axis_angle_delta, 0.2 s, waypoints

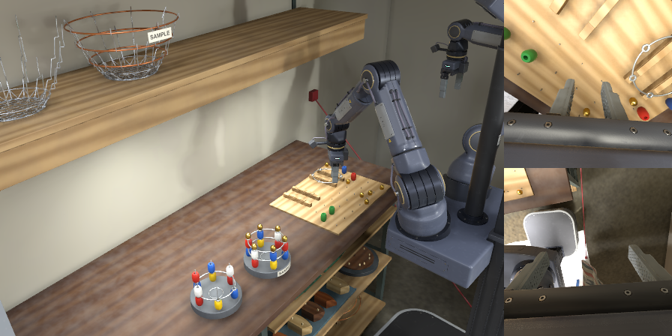R 279 -377 377, 0 0 -100, 0 -100 0, 110. L 479 49 105, -1 1 -100, 69 -73 -1, 36. Base. Camera -429 1287 993, 65 -59 -48, -69 -73 -4

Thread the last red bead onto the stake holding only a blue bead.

right position: 0.0 0.0 0.0
left position: 0.8 -5.7 -0.7; rotation: -0.85 -0.52 -0.08 0.3
